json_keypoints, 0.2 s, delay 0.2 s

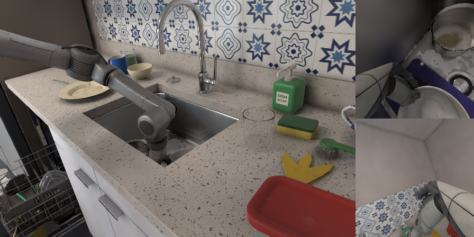R 519 54 1418, 50 76 -41, 84 -33 42, 104, tips 9 -10 133, 25 112 135, 7 113 135, -11 113 131. L 647 297 744, 53 31 -79, 68 40 62, 0, tips 18 -45 133, 25 -59 135, 6 -60 134, -11 -56 132. Camera 769 -422 1345, -9 88 -47, 99 5 -11
{"right": {"points": [458.5, -37.9, 1466.7, 466.6, 74.2, 1391.8, 571.1, 33.1, 1443.8], "thumb": [8.8, -9.9, 133.1], "index": [24.9, 112.2, 134.9], "middle": [6.5, 112.7, 135.4], "ring": [-11.4, 113.1, 131.4]}, "left": {"points": [582.7, 259.7, 838.0, 653.3, 301.2, 749.7, 639.7, 293.2, 737.4], "thumb": [17.8, -45.2, 133.0], "index": [25.3, -59.0, 134.7], "middle": [6.2, -59.7, 134.2], "ring": [-11.0, -56.1, 131.5]}}

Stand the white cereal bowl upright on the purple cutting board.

{"right": {"points": [457.9, -38.2, 1466.8, 466.1, 73.9, 1392.0, 570.5, 32.7, 1444.0]}, "left": {"points": [582.6, 260.0, 837.8, 663.9, 307.8, 759.3, 628.7, 287.0, 727.3], "thumb": [13.7, -23.1, 134.9], "index": [25.1, -78.7, 135.6], "middle": [6.4, -72.7, 134.2], "ring": [-11.0, -74.5, 131.6]}}
